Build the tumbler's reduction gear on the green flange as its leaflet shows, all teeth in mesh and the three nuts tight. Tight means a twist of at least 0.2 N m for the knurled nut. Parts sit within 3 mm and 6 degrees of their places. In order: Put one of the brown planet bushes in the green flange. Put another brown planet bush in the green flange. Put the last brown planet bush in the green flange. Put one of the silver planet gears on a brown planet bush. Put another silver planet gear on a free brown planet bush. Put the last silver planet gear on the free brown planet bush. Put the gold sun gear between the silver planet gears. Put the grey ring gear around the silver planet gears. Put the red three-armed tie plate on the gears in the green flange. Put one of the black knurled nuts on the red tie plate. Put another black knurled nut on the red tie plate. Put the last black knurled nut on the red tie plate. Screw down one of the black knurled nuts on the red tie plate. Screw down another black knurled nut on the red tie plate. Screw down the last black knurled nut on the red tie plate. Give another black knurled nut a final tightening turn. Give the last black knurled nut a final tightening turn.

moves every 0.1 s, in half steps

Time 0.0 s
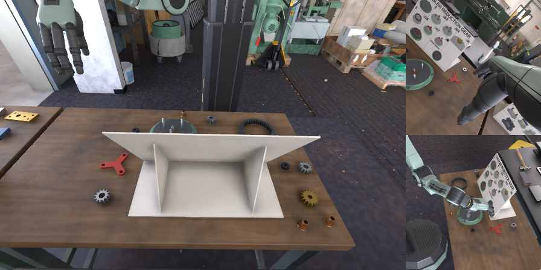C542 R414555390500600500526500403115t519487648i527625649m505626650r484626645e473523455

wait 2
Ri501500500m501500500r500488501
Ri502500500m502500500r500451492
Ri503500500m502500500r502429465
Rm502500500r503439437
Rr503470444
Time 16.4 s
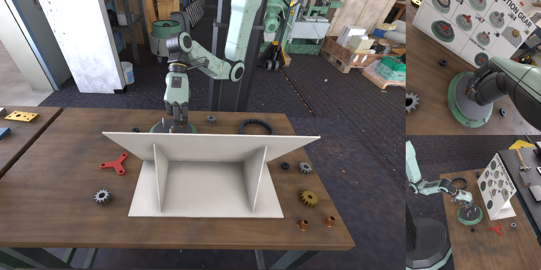C542 R484611395500600500495500400005t519543648i532566650m507568649r486551568e537595476

R500522500
R500520500
R500512500
hold
hold
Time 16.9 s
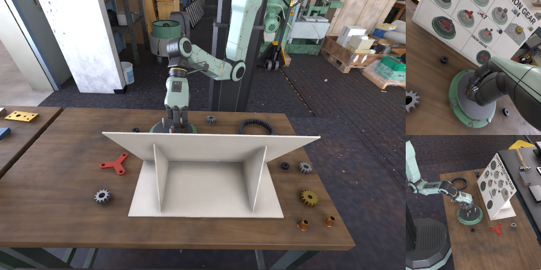C542 R484614395500600500495500400005t519543648i532566650m507568649r486551568e538595477

R500502500t501507498i499496498m500497499
Rt500502500i500499500m500499500
Rt500499500i500501500m500501500
R501496498
R502476501t500499500i500501500m500501500
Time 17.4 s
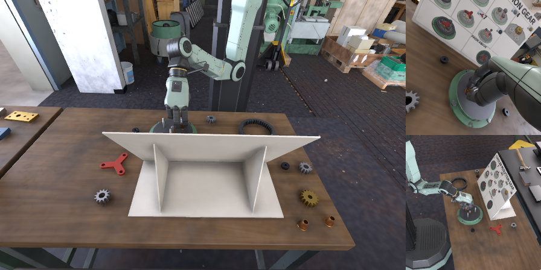C542 R484614395500600500495500400008t519541649i532567650m507569650r486551568e538595477

R504456500i500501500m500501500
R524446495500502500500t500497500i500503500m500503500
R549450493500504500500t501493500i499509500m500508500r500499503
R577468487500504500500t501491500i499511500m500510500r500498507
R597488483501506498500t500495500m501506500r500497508
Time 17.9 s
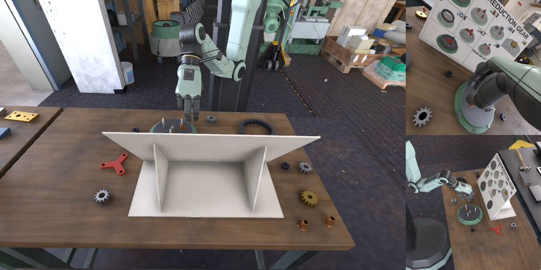C542 R498602393499600500492500400024t520534649i531577650m507578650r486550572e539595476

R600496484501506498500t500498500r500498508
R595498486498506499500r500499505
R589500486498506499500r500500503
R586502487r500500502
R585502484499504497500
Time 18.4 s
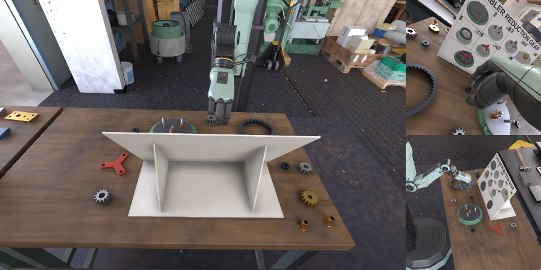C542 R523602389499600500486500401027t519533649i531579650m508578650r486548579e544595485

R585500484499506497500
R584498486500506500500
R584500486500504500500
R584500486499504497500
R586500487499506497500
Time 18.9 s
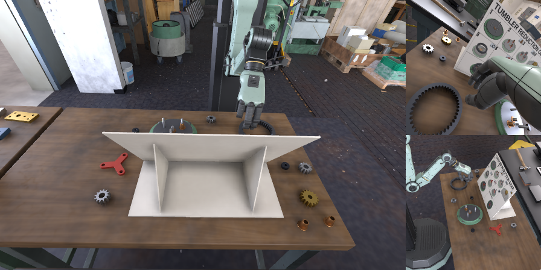C542 R547602385499600500480500402027t520533649i531579650m508578650r486548580e542595485

R589500486499506497500
R591500485501504498500
R598500483501504498500
R603504483501506498500
R606506482501506498500
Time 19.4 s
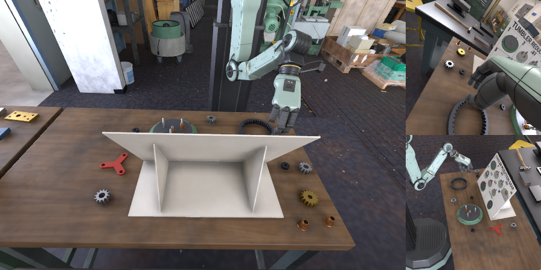C542 R574602380499600500475500403027t520533649i531579650m508578650r486548580e545595475

R606506480501506498500
R598508468501506498500
R584510451499506497500
R545512426499506497500
R503512406498506499500
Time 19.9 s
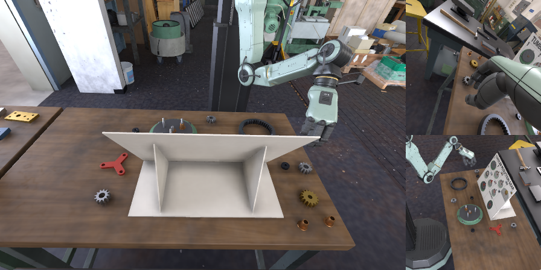C542 R595605366499600500468500405027t520533649i531579650m508578650r486548580e558592459

R474510398498506499500
R461508398499506497500
R456508401499508497500
R456508401498508499500
R456508399497506501500
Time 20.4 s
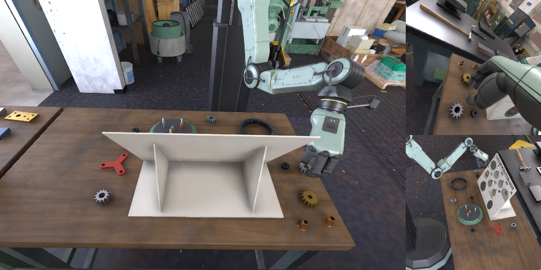C542 R585608338500600501462501408027t520533649i531579650m508578650r486548580e561585442

R454510398497506501500
R454510400498506499500
R456508405496506498500
R461506414496506500500
R466506427497506501500
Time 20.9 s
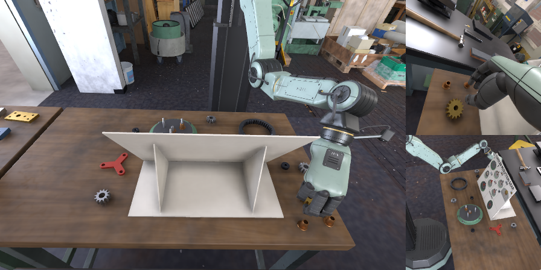C542 R575611313500600501457501410027t520533649i531579650m508578650r486548580e560575423

R472504444
R479502458496502500500
R484502476
R492500492498502499500
hold
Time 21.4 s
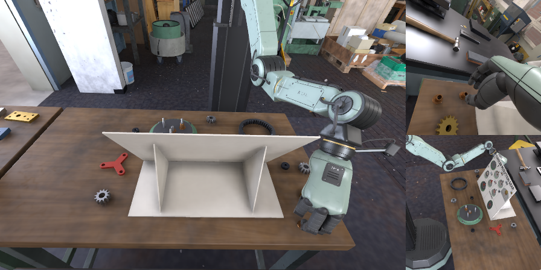C542 R571611305500600500455500411027t520533649i531579650m508578650r486548580e559570416

hold
R501520503
R502536505
R500538504
R500528500
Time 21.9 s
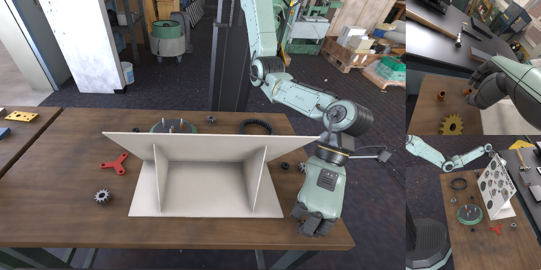C542 R571618306500600500455500411027t520533649i531579650m508578650r486548580e559571417

R500516500
hold
R500500500
hold
Rt500502500i500496500m500499501
R500502500t500506500i500493500m500496501
Rm500495500
